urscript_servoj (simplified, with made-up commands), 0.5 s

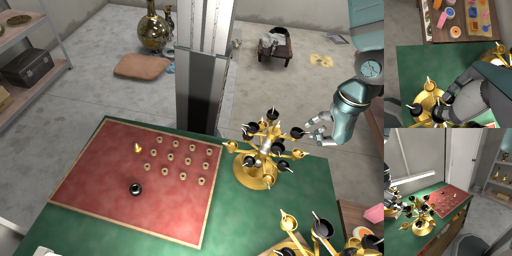R joints -52 74 68 38 5, 384 447 257, -41 -44 -80, 54 59 -60, 5, tips 15 32 125, 16 61 126, 6 44 74. Torso joints 970. Base. Camera 844 251 700, -61 -19 -77, -33 94 3
servoj([-0.9104, 1.2951, 1.1869, 0.6606, 0.0857])
rq_move(241)
set_thumb([0.015, 0.032, 0.125])
set_index([0.016, 0.061, 0.126])
set_middle([0.006, 0.044, 0.074])
set_torso([0.970])
set_base([0.000, 0.000, 0.0000])

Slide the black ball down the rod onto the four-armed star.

servoj([-0.9403, 1.1402, 1.4211, 0.5783, -0.3769])
set_index([0.015, 0.062, 0.126])
set_base([0.000, 0.000, -0.0004])
